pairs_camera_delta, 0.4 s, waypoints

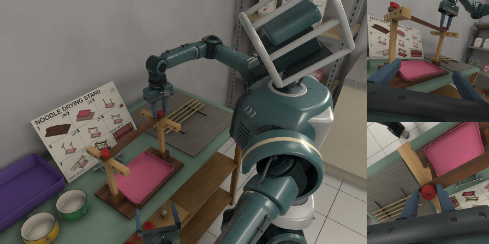R -96 -40 1143, 1 80 60, -79 37 -48, 37. L -93 298 949, -23 -68 70, 97 -12 20, 110. Base. Camera 932, -1 -80 -60

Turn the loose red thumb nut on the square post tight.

R: position x=+1 y=+0 z=+0 rotation rx=-0.2 ry=-43.5 rz=-33.0 | L: position x=+0 y=+0 z=+0 rotation rx=-0.1 ry=+0.0 rz=+0.0 | base forward=+0 left=+0 turn_left=+0.0
